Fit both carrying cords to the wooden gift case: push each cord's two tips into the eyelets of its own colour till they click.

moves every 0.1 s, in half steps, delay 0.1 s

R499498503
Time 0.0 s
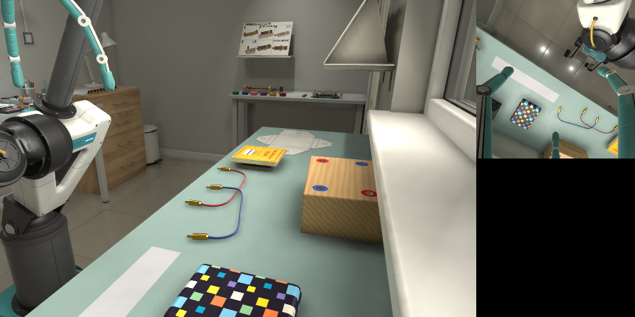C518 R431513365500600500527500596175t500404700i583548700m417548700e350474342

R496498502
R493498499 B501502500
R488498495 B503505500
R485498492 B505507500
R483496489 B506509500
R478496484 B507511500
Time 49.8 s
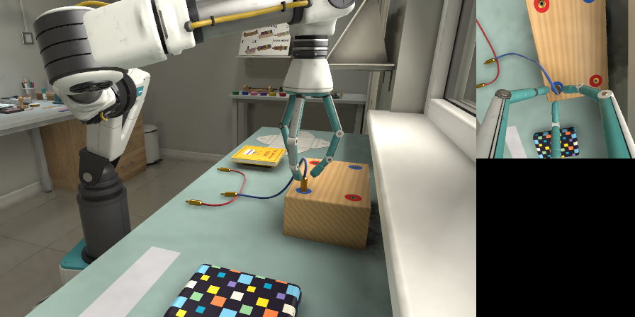C518 R531554393500600500549500413028t500480699i518510699m483510699e446500371

hold
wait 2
Rt500505500i496498500m504498500
hold
Rt500505500m504498500
Rt500505500i497498500m504498500
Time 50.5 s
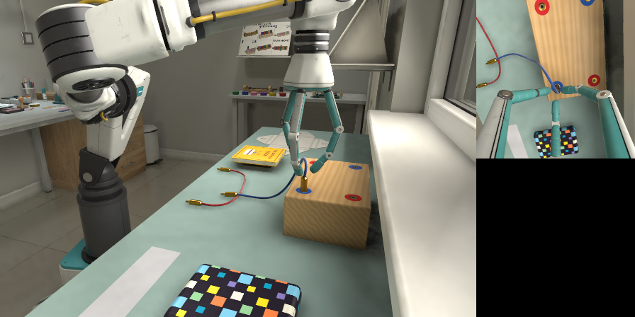C518 R531553393500600500549500413021t500484699i515509699m486508699e446500372

Rt500505500i497498500m504498500
Rt500505500i497498500m504498500
Rt500505500i497498500m504498500
Rt500505500i497498500m504498500
Rt500505500i497498500m504498500
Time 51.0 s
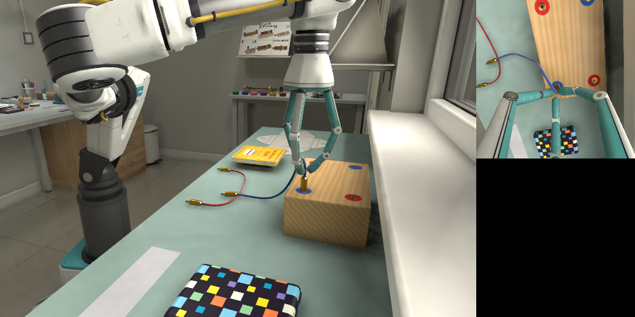C518 R531553393500600500549500413007t500493700i511506699m492505699e446500372

Rt500505500i496498500m504497500
Rt500506499i496497500m504497500
Rt500507499i496497500m504497500
R499498503i495496499m505496499
R504498503t500503499i494495499m506496499
R504502503t500508496i492494496m508494496
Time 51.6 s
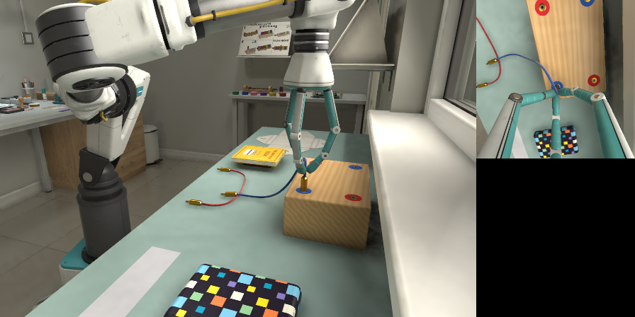C518 R531553393500600500549500413002t500495701i509507701m495504701e446500372

R503506501t500518492i480488491m520488490
R499510503t500527488i470482484m530482483
R498514501t500529487i468480483m533481481
R498518501i468481483
R498522501
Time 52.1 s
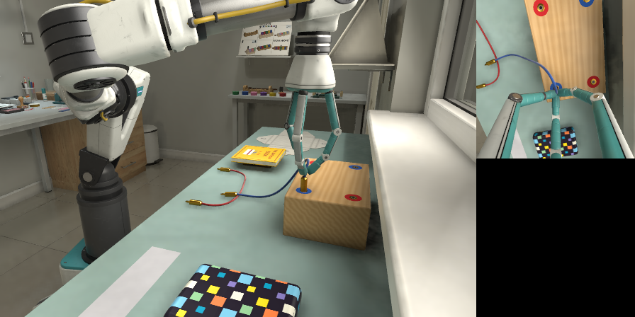C518 R532554394500600500549500413000t500497700i507505699m496503700e447500372

R498524501t500527487
hold
hold
R495510498
hold
hold
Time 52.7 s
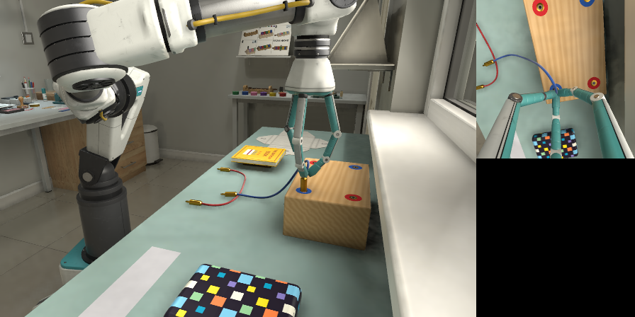C518 R532555394501600500550499413000t500497700i507505699m496503700e447500372

hold
Rt500526488i470482484m531481482
Rt500512493i482488490m518489489
Rt500489499i503501498m495502498
R497512499t500475500i516508500m480511500
Rt500475501i517512501m476512502
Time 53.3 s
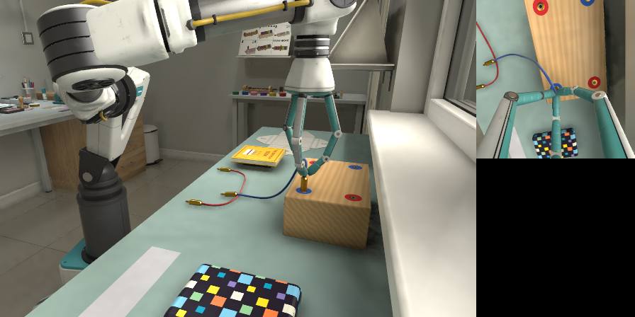C518 R532555394500600500550499413004t500490698i510504697m497503696e447500372

Rt500485501i514509502m478512503
Rt500497500i505503501m494503501
Rm501500500
R497490504i499499500
R497470504t500501500
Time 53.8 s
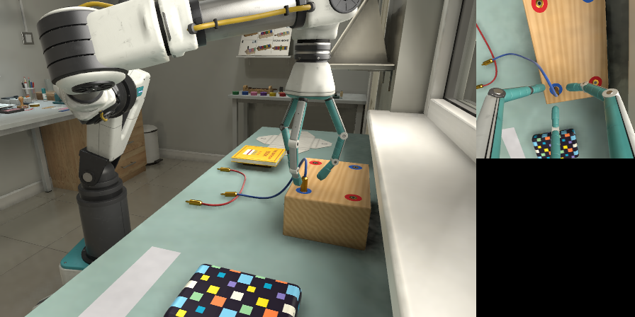C518 R532557393500600500549500413047t500470699i526515700m474515699e446501371

R497444504
R497414504e513476516
R495394507e515458524
R481384519e500438527
R461388538500504500500e480422526
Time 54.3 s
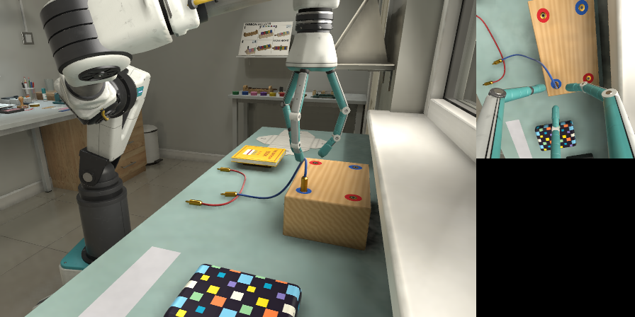C518 R531541394500600500549500413046t500471699i525514700m474515699e447494375

R437418565500516500500e457424518
R417456584499530503500e445446504
R405496595499540503500e446472492
R402520597501546502500
R405544595501548502500
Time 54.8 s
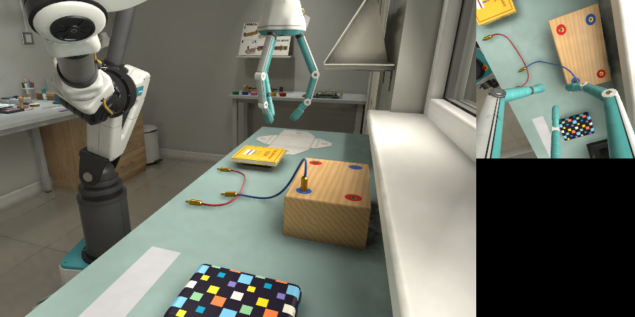C518 R518531408500600499535499406046t500471699i525514700m474515699e439483377

R411562589502548504500
R420584580502548504500
R431600567502548504500
R446616553501548502500e493536479
R460622539499546503500e503540480
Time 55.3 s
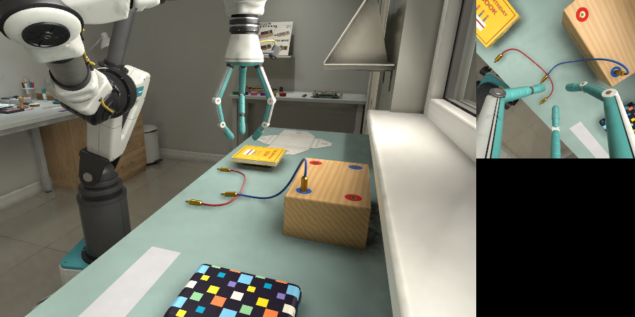C518 R501549426499600499498499400046t500471699i525514700m474515699e432486372

R474618527501538502500
R482606518501526502500
R489584510
R494562505500506500500
R497536504
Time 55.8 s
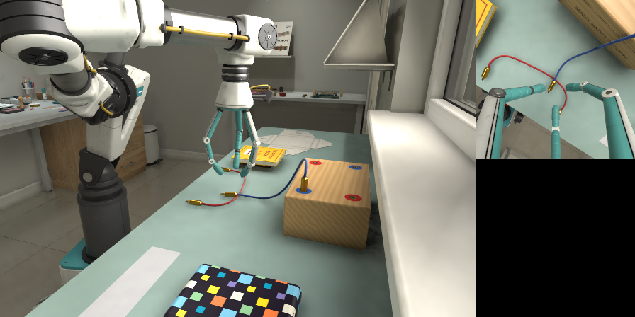C518 R498569429497600499480499402046t500471699i525514700m474515699e433491370

hold
hold
hold
Rt500502500i498499500
Rt500504500i496498501m504498501
hold
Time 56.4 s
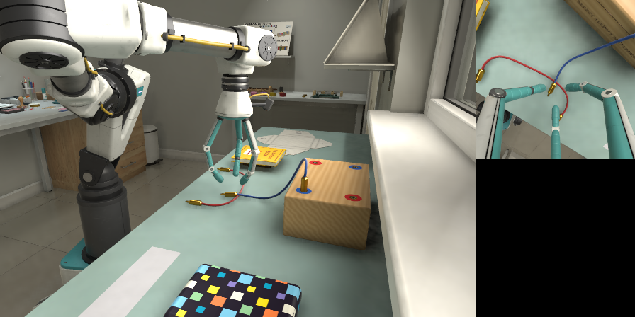C518 R498573429497600500480499402042t500473699i523513700m475514700e434492370

Ri495498501m504498501
Ri494497500m505497500
Ri494496500m506497500
Ri494496499m506496500
Ri494496499m506496499
